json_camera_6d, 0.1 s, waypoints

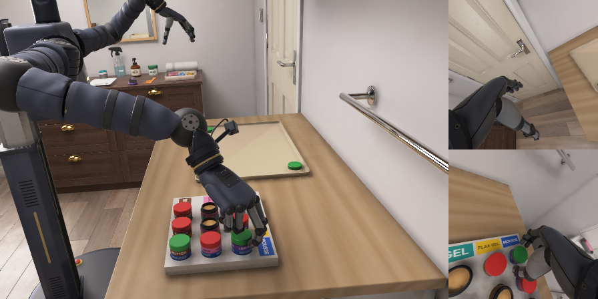R 31 157 686, 6 92 38, 74 21 -63, 50, tips 15 14 124, 24 79 125, 7 79 125, -10 41 61, -22 40 56. L -188 -449 1490, 6 92 38, -95 17 -28, 96, tips 15 12 123, 21 -106 124, 4 -106 125, -13 -107 122, -28 -104 102. Base. Camera 467, -6 -92 -38
{"right": {"position": [0.031, 0.157, 0.686], "rotation": [0.668, -0.319, 0.673, 0.742, 0.214, -0.635], "gripper": 0.050, "thumb": [0.015, 0.014, 0.124], "index": [0.024, 0.079, 0.125], "middle": [0.007, 0.079, 0.125], "ring": [-0.010, 0.041, 0.061], "little": [-0.022, 0.040, 0.056]}, "left": {"position": [-0.188, -0.449, 1.490], "rotation": [0.321, 0.347, -0.881, -0.945, 0.174, -0.276], "gripper": 0.096, "thumb": [0.015, 0.012, 0.123], "index": [0.021, -0.106, 0.124], "middle": [0.004, -0.106, 0.125], "ring": [-0.013, -0.107, 0.122], "little": [-0.028, -0.104, 0.102]}, "base": [0.000, 0.000, 0.000]}

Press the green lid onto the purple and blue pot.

{"right": {"position": [0.031, 0.157, 0.686], "rotation": [0.661, -0.320, 0.679, 0.748, 0.215, -0.627], "gripper": 0.050, "thumb": [0.015, 0.014, 0.124], "index": [0.024, 0.079, 0.125], "middle": [0.007, 0.080, 0.125], "ring": [-0.010, 0.041, 0.063], "little": [-0.022, 0.040, 0.058]}, "left": {"position": [-0.188, -0.449, 1.491], "rotation": [0.321, 0.347, -0.881, -0.945, 0.174, -0.276], "gripper": 0.096, "thumb": [0.015, 0.012, 0.123], "index": [0.021, -0.106, 0.124], "middle": [0.004, -0.106, 0.125], "ring": [-0.013, -0.107, 0.122], "little": [-0.028, -0.104, 0.102]}, "base": [0.000, 0.000, 0.001]}
